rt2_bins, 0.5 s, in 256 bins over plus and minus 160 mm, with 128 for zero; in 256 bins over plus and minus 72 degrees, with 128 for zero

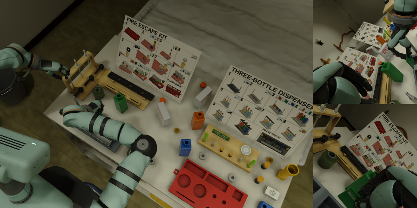R 471 77 154, 6 0 -100, 100 3 6, 0, tips 13 33 105, 17 45 106, 4 45 106. L 490 253 265, 14 -15 -98, -63 75 -21, 14, tips 12 -26 105, 18 -53 106, 3 -53 105. Base. Camera 203 -406 1192, 38 25 -89, 54 -84 0

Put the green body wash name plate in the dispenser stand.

0 102 135 90 128 126 128 255 128 128 128 128 128 128 128 128 128 128 128 128 128 128 128 210 128 128 128 128 128 128 128 128 128 128 128 128
